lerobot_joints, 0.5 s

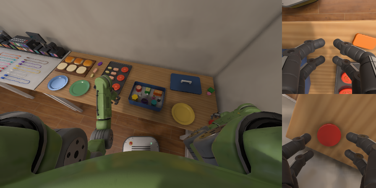R joints 65 13 15 75 134 128 53, 276 -608 59, 1 0 -100, 96 29 1, 62, tips 18 -39 146, 18 39 146, -18 39 147, -18 -39 146. L joints 4 -17 42 90 116 153 5, 428 217 123, 0 0 -100, 29 96 0, 14, tips 19 15 147, 18 -15 147, -18 -15 147, -18 15 147. Torso joints 751. Base. Head 0 60. Camera 98 -2 820, 49 0 -87, 0 -100 0
{"right_j1.pos": 64.8, "right_j2.pos": 12.9, "right_j3.pos": 14.6, "right_j4.pos": 75.0, "right_j5.pos": 134.5, "right_j6.pos": 128.3, "right_j7.pos": 52.8, "right_grip.pos": 49, "right_thumb_x.pos": 18.5, "right_thumb_y.pos": -39.2, "right_thumb_z.pos": 146.4, "right_index_x.pos": 18.4, "right_index_y.pos": 38.7, "right_index_z.pos": 146.2, "right_middle_x.pos": -18.4, "right_middle_y.pos": 38.6, "right_middle_z.pos": 146.5, "right_ring_x.pos": -18.4, "right_ring_y.pos": -39.0, "right_ring_z.pos": 146.4, "left_j1.pos": 3.6, "left_j2.pos": -16.8, "left_j3.pos": 41.8, "left_j4.pos": 89.9, "left_j5.pos": 115.8, "left_j6.pos": 153.1, "left_j7.pos": 5.2, "left_grip.pos": 11, "left_thumb_x.pos": 18.6, "left_thumb_y.pos": 14.7, "left_thumb_z.pos": 146.7, "left_index_x.pos": 18.4, "left_index_y.pos": -15.1, "left_index_z.pos": 146.8, "left_middle_x.pos": -18.4, "left_middle_y.pos": -14.9, "left_middle_z.pos": 146.6, "left_ring_x.pos": -18.4, "left_ring_y.pos": 14.9, "left_ring_z.pos": 146.9, "t1.pos": 750.7, "forward.pos": 0.0, "left.pos": 0.0, "turn_left.pos": 0.0, "pan.pos": 0.1, "tilt.pos": 60.3}

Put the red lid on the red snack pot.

{"right_j1.pos": 64.7, "right_j2.pos": 13.8, "right_j3.pos": 11.5, "right_j4.pos": 73.2, "right_j5.pos": 138.4, "right_j6.pos": 121.9, "right_j7.pos": 56.7, "right_grip.pos": 50, "right_thumb_x.pos": 18.5, "right_thumb_y.pos": -39.5, "right_thumb_z.pos": 146.5, "right_index_x.pos": 18.4, "right_index_y.pos": 39.0, "right_index_z.pos": 146.2, "right_middle_x.pos": -18.4, "right_middle_y.pos": 39.0, "right_middle_z.pos": 146.5, "right_ring_x.pos": -18.4, "right_ring_y.pos": -39.3, "right_ring_z.pos": 146.5, "left_j1.pos": 3.6, "left_j2.pos": -16.8, "left_j3.pos": 41.8, "left_j4.pos": 89.9, "left_j5.pos": 115.8, "left_j6.pos": 153.1, "left_j7.pos": 5.2, "left_grip.pos": 11, "left_thumb_x.pos": 18.6, "left_thumb_y.pos": 14.7, "left_thumb_z.pos": 147.3, "left_index_x.pos": 18.4, "left_index_y.pos": -15.5, "left_index_z.pos": 146.9, "left_middle_x.pos": -18.4, "left_middle_y.pos": -14.6, "left_middle_z.pos": 146.8, "left_ring_x.pos": -18.4, "left_ring_y.pos": 15.3, "left_ring_z.pos": 147.0, "t1.pos": 750.7, "forward.pos": 0.0, "left.pos": -0.1, "turn_left.pos": 0.0, "pan.pos": 0.1, "tilt.pos": 60.3}
